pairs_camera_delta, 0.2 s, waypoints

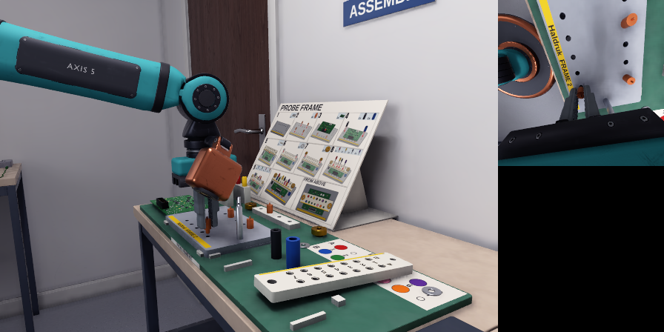R -78 102 716, 3 99 16, 88 -10 46, 12. Camera 265, -3 -99 -16

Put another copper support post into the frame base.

position x=+0 y=+8 z=+0 grip=-12
